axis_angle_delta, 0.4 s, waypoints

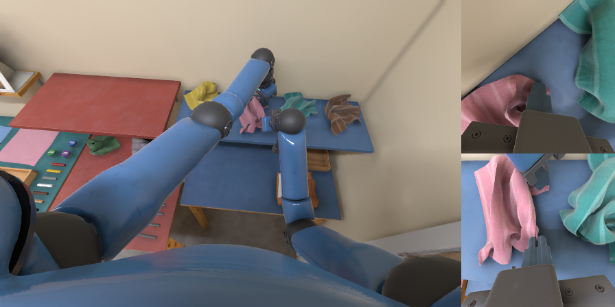R 602 -83 1163, 61 16 -78, 26 -97 0, 2. L 729 -71 1147, 16 -17 -97, -74 -67 0, 0. Base. Camera 96 7 1753, 51 6 -86, 11 -99 0

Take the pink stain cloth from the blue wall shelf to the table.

right position: 0.1 0.0 -0.1; rotation: -0.15 0.68 0.72 0.1; gripper: 0.0
left position: 0.0 0.1 1.6; rotation: 0.74 0.67 -0.07 0.3; gripper: 0.0
base: 0.0 0.0 0.0
